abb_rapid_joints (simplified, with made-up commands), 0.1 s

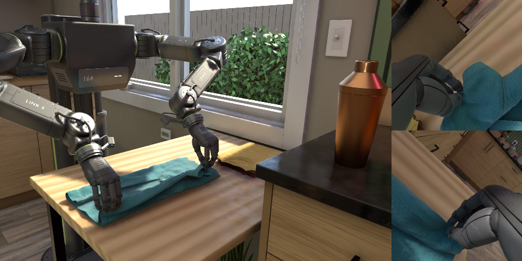R joints 81 57 -115 111 16 -51 96, 537 -242 45, 17 0 -98, 98 -5 17, 0, tips 14 36 103, 18 49 106, 3 47 105, -11 42 103, -23 44 92. L joints 89 23 -116 98 40 -60 96, 561 45 71, 5 0 -100, -100 4 -5, 0, tips 10 -43 100, 18 -49 106, 1 -48 105, -11 -41 103, -24 -42 91. Torso joints 703. Base. Camera 1117 -579 421, -66 70 -28, 72 69 2
T_ROB_R: MoveAbsJ [80.8,56.6,-115.3,110.6,15.7,-51.4,95.7], v10, fine, tool0;
T_ROB_R: g_MoveTo 0.0;
T_ROB_R: Set_thumb [13.9,36.2,102.8];
T_ROB_R: Set_index [17.8,49.0,105.6];
T_ROB_R: Set_middle [3.2,47.2,105.0];
T_ROB_R: Set_ring [-10.5,42.2,102.5];
T_ROB_R: Set_little [-22.9,43.8,91.5];
T_ROB_L: MoveAbsJ [89.2,23.3,-116.5,97.9,39.8,-59.6,95.9], v10, fine, tool0;
T_ROB_L: g_MoveTo 0.0;
T_ROB_L: Set_thumb [10.3,-42.9,100.3];
T_ROB_L: Set_index [18.0,-49.2,106.0];
T_ROB_L: Set_middle [1.3,-47.9,105.4];
T_ROB_L: Set_ring [-10.9,-41.1,102.6];
T_ROB_L: Set_little [-23.6,-42.0,91.2];
Set_torso [702.6];
Set_base [0.0,0.0,0.0];

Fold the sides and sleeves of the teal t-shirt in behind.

T_ROB_R: Set_thumb [14.8,47.9,97.5];
T_ROB_R: Set_index [17.0,38.5,101.6];
T_ROB_R: Set_middle [3.4,43.1,102.7];
T_ROB_R: Set_little [-22.8,44.3,91.5];
T_ROB_L: MoveAbsJ [89.2,23.1,-116.4,97.5,40.0,-59.4,95.6], v20, fine, tool0;
T_ROB_L: Set_thumb [17.4,-67.4,84.1];
T_ROB_L: Set_index [16.4,-26.3,95.0];
T_ROB_L: Set_middle [3.9,-36.5,99.5];
T_ROB_L: Set_ring [-10.9,-41.4,102.6];
T_ROB_L: Set_little [-23.5,-42.0,91.2];
Set_base [-0.1,-0.1,0.0];
